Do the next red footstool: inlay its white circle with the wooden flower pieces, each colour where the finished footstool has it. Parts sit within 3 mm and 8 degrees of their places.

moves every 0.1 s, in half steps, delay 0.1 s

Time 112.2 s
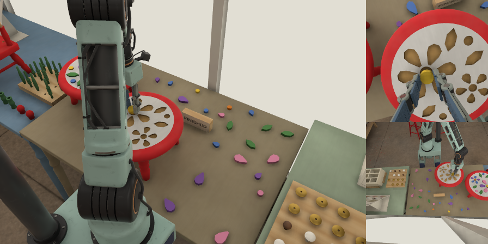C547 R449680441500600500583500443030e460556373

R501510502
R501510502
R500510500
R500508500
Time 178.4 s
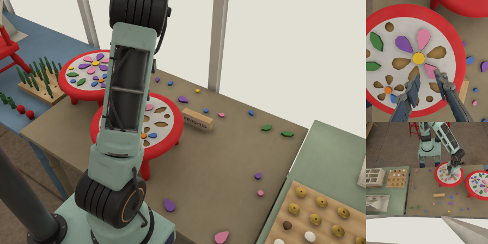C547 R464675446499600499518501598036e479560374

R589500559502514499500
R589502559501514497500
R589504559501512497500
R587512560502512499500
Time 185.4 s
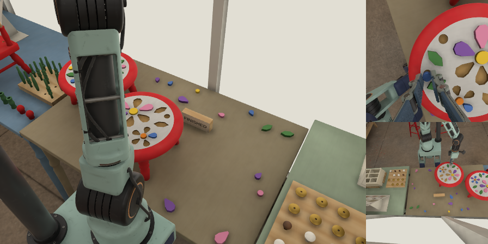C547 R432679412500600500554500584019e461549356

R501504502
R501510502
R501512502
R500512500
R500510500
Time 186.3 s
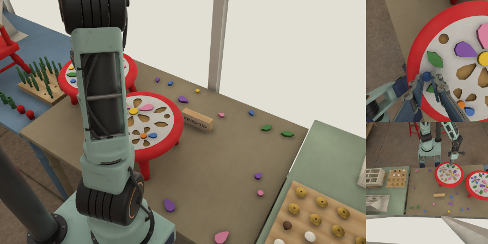C547 R432683412500600500554500584019e461550359

hold
hold
R500502500500500500510
R500502500500500500506
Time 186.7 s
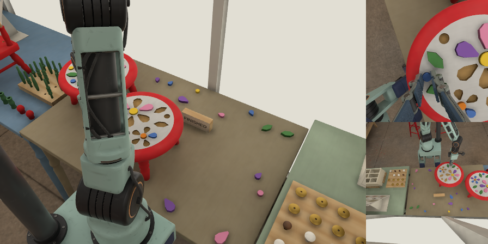C547 R432684412500600500554500584019e461550360

hold
hold
R500496500
R499484503
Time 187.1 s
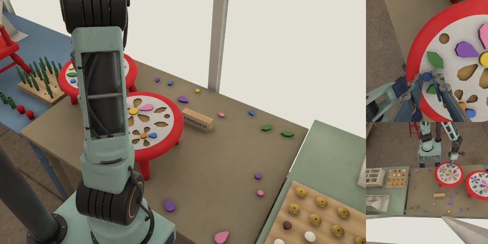C547 R432684412500600500554500584025e461550359

R498470508
R495458512
R495456516
R495464516
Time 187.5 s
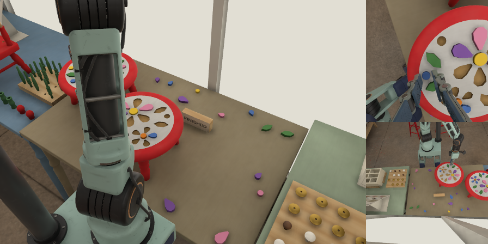C547 R431676414500600500554500584025e461548355

R497478511
R498492505
hold
hold
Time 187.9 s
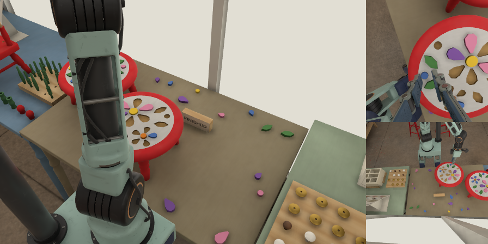C547 R431672416500600500554500584025e460548354

R500500500
B500501500
B502505501
B507513502
B512521503
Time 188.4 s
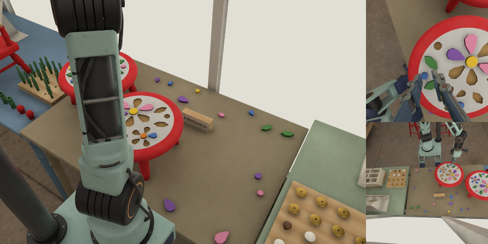C547 R430672417500600500554500584025e459548356

B515526503
B516527504
B514524504
B510518503
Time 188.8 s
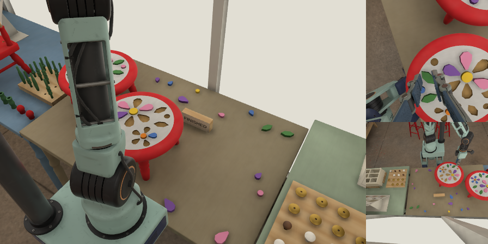C547 R424672427500600500553500585025e454548365

B505508501
hold
hold
hold
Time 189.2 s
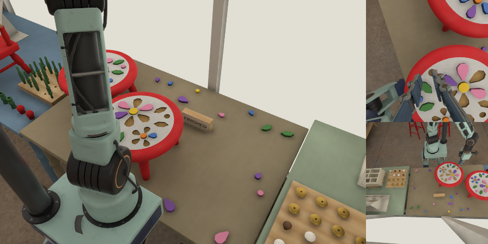C547 R421672432500600500552500585025e452548371

hold
R516500505
R535500510500500500511
R559500520500502500500
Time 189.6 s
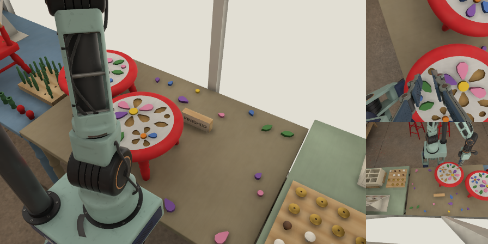C547 R423672433500600500552500585025e453548370

R579500528500506500500
R594500531500508500500
R600500533502508499500
R601500532502512499500
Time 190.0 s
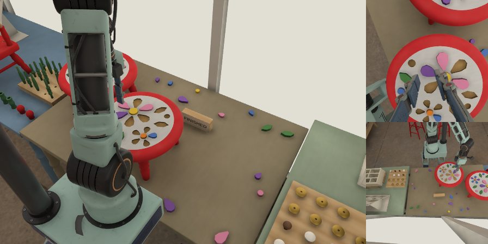C547 R441672439500600500556500583036e458549371

R601500532502514499500
R602500533502516499500
R600500534502516499500
R600500533502516499500
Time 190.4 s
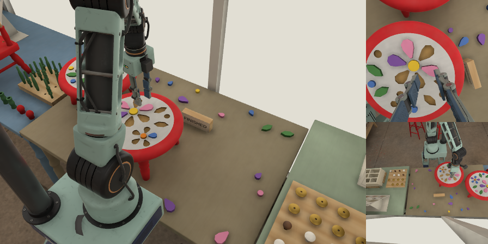C547 R464672446499600501565500576036e465551375

R600500533501518497500
R600500533501518497500
R600502533502518499500
R600504533504518498500
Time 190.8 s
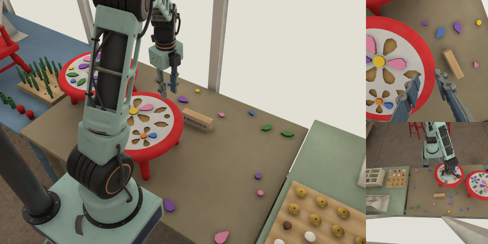C547 R486672453500600501574500567036e474556381

R600506533504516498500
R600510533502516499500
R600514533502518499500
R597518532502518499500
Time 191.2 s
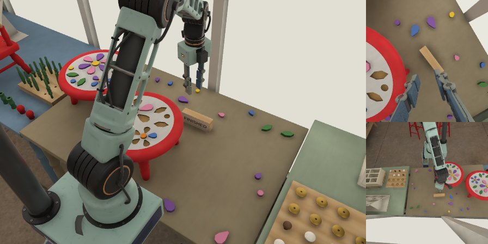C547 R508674461500600502582499557036e484563387

R597520532504516498500
R600526533504516498500
R594532531504518500500
R591542530503518501500
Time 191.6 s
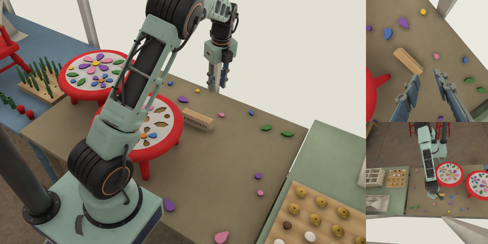C547 R530679468500600503589499545036e495575395

R586550529502516499500
R579564528504516498500
R572574524504518498500
R564580522504516498500
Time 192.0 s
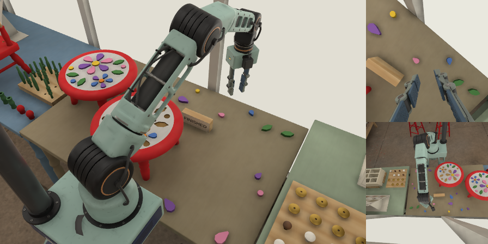C547 R548692473500600504594499533036e505593403

R559584520504514498500
R553582519502512499500
R546576518502508499500
R535562515502506499500
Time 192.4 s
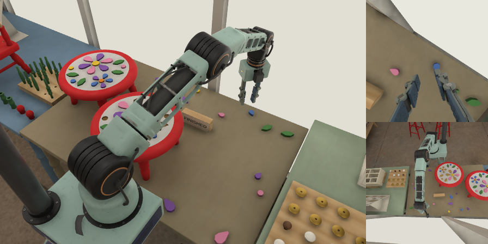C547 R561709477500600505597499524036e511616408

R524542510
R510526506503502496500
R502516504
hold
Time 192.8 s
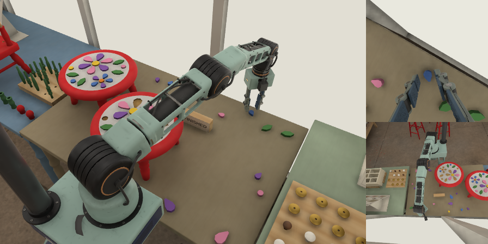C547 R565718479500600505598499521036e512624409

R502500499500500500500
R502500499
hold
R498502501
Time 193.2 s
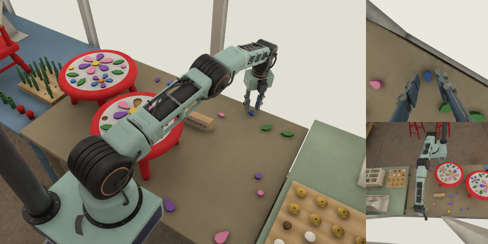C547 R565718479501600506598498521036e512624409

R499512503
R501522502500502500500
R501520502
R501510502
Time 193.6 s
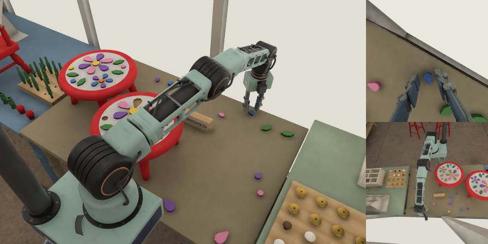C547 R565721479501600505598498521036e512627410

R500504500
hold
hold
R500500500500500500464
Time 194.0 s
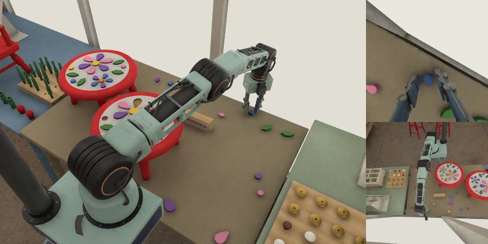C547 R565722479501600506598498520036e512628410

R500500500
hold
hold
hold
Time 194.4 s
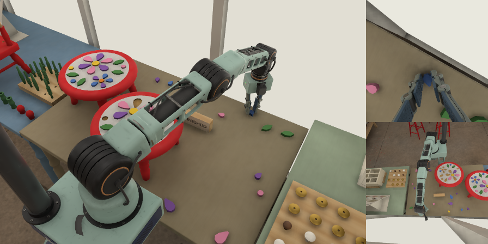C547 R565722479501600506598498520020e512628410

hold
hold
hold
R496484497
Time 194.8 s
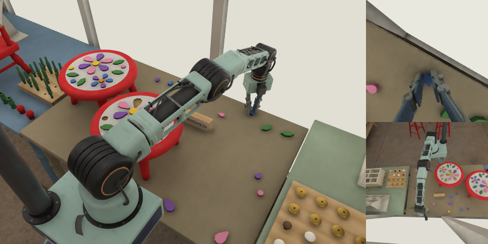C547 R565722479501600506598498520019e512628410

R491462496
R479434486500502500500
R466416480500504500500
R457402475500508500500
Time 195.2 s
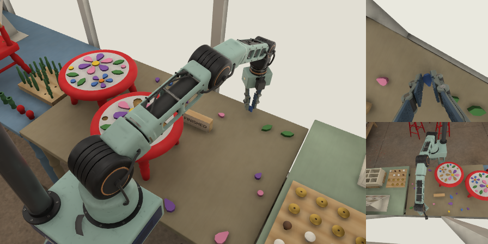C547 R561709477502600506598497519019e510609407

R453400473499508503500
R448404471497510504500
R443412470497512504500
R433422464496512502500
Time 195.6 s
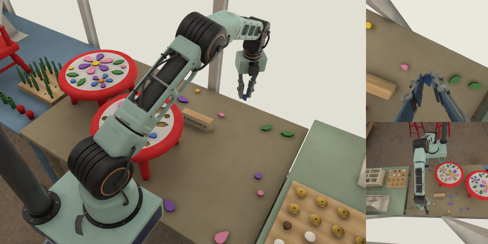C547 R550689471502600506599498511019e502586399

R422432456498512501500
R415446453499512503500
R409458449497512504500
R406474448497512504500
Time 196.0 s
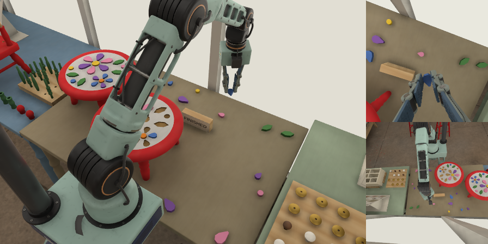C547 R532676460502600506600498502019e489567389

R402484449498512501500
R401490447498512501500
R402496446499512503500
R402500446499512503500
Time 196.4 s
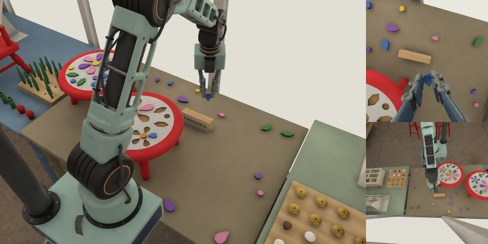C547 R510674448503600506600498492019e475555379

R402500446496512502500
R401502447496512502500
R403504448499512503500
R402504446499512503500
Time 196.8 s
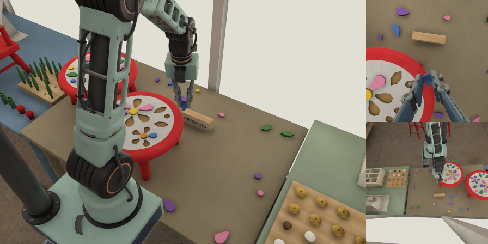C547 R489674436503600505598498483019e463549369

R404504445498512501500
R408508448498510501500
R415512453499508503500
R433516464499506503500
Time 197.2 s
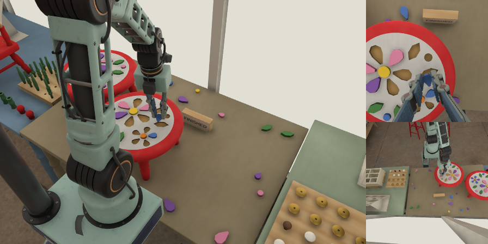C547 R469676425503600505597498475019e454545359

R455516479
R478514489
R493510495
R499506498
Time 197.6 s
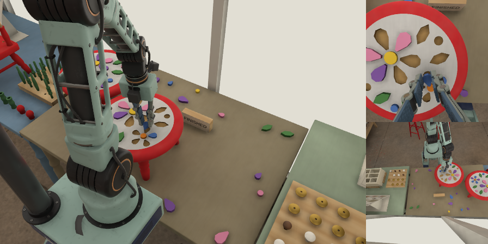C547 R462679422503600505597499474019e453545358

hold
hold
hold
R501506502
R504512503500502500500
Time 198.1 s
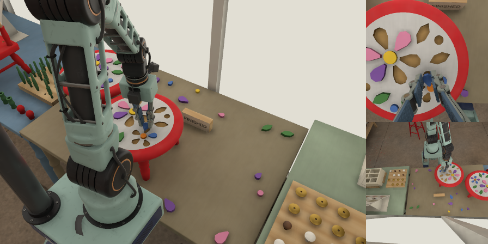C547 R462680422502600505597499474019e453545359

R503512501
R500510500
R500510500
R500510500
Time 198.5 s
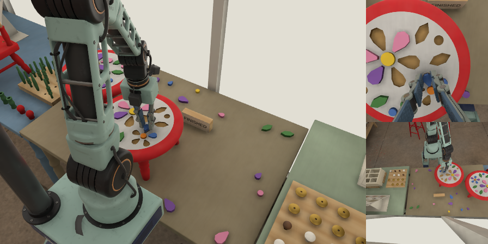C547 R463682422502600504596499473019e454546361

R500508500
R500508500
hold
hold
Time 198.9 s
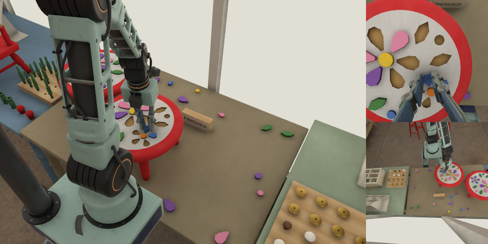C547 R463684422502600504596499473019e455546363

hold
R500500500500500500510
R500500500500500500506
hold
hold
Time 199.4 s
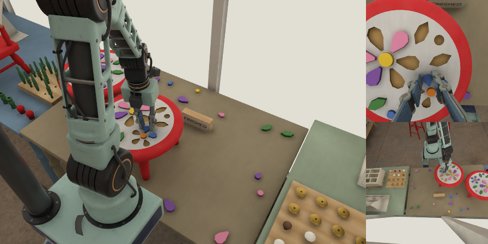C547 R463683422502600504596499473025e455546362

R501492502
R506478503
R524462507500502500512
R549454515500506500500
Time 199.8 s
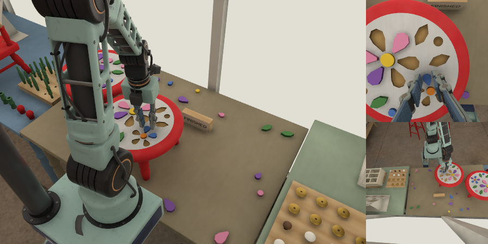C547 R465679423502600504596499473027e454546359

R573458522500510500500
R591472526498514501500
R603484531498518501500
R606492531500522500500
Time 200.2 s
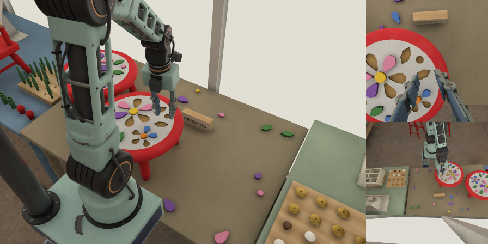C547 R484672428502600504593500463038e459546362

R608494532500524500500
R607498533500524500500
R606502531500524500500
R606506531500524500500
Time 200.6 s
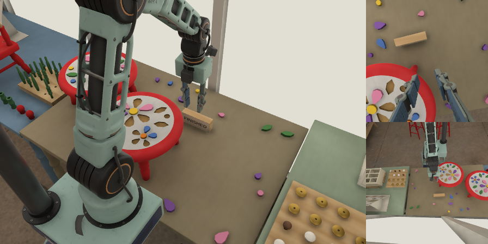C547 R508671435501600503584501447038e469551372

R608512532500524500500
R608522532500524500500
R603530531499524498500
R599538531499524498500e565552544
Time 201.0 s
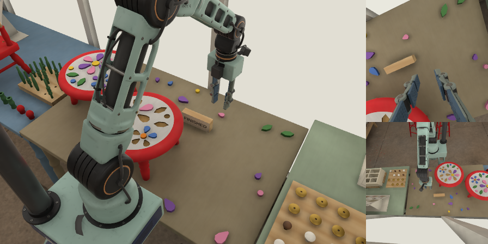C547 R531676442500600501573501432038e483560383

R596548530502524499500
R593558529502524499500
R588566528501524497500
R578572526501524497500
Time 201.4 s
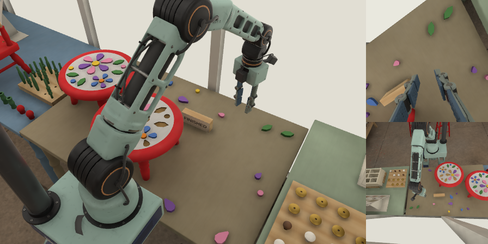C547 R550686448500600501561501421038e495571391

R576578523500524500500
R574582524500522500500
R572582524501520497500
R567578523501518497500
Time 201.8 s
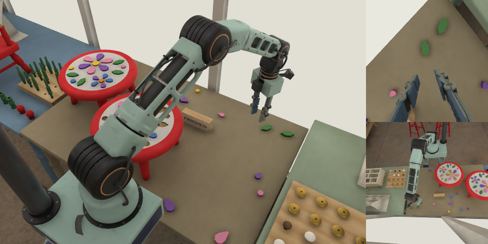C547 R567703453499600499547500412038e507591399

R555568518502514499500
R542554514502510499500
R524534510
R510520506503502496500
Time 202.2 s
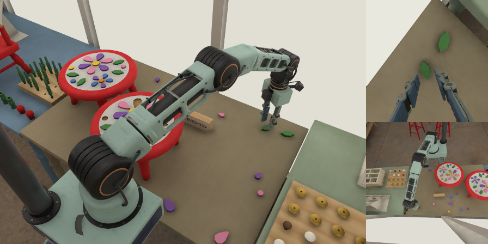C547 R578717456499600499538500408038e516616403

R504512503
hold
hold
hold
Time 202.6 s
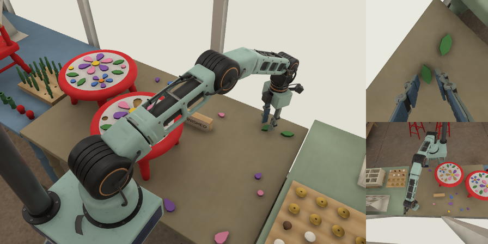C547 R578719456500600500538500407038e516616404

R500510500
R499518503
R499516503
R501508502
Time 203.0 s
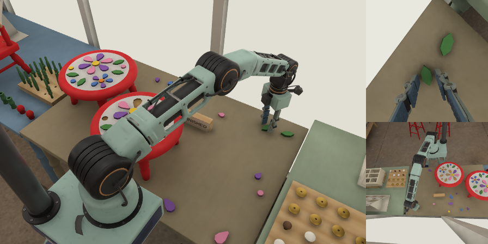C547 R578721457500600500538500407038e516618404

hold
hold
R500500500500500500462
hold
